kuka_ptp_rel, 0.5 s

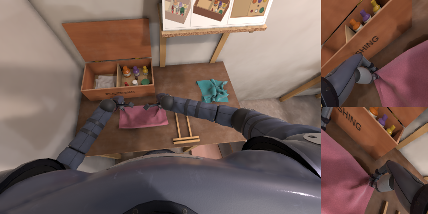R joints 30 22 -75 86 6 -60 67, 453 -40 29, -10 -1 -99, 98 14 -10, 0, tips 15 37 125, 24 49 125, 7 49 126, -10 43 56, -22 42 51. L joints 3 23 -29 91 6 -56 32, 464 193 26, -10 0 -99, -99 2 10, 0, tips 14 -39 125, 24 -49 125, 6 -50 126, -10 -43 56, -22 -42 51. Torso joints 894. Base. Head -6 66. Camera 109 -6 782, 41 -4 -91, -10 -100 0

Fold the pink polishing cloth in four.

R: PTP_REL {A1 -0.39, A2 0.22, A3 -0.02, A4 -0.42, A5 -0.36, A6 0.73, A7 0.13}
L: PTP_REL {A1 -0.33, A2 0.71, A3 0.29, A4 -0.57, A5 0.67, A6 1.17, A7 -0.34}
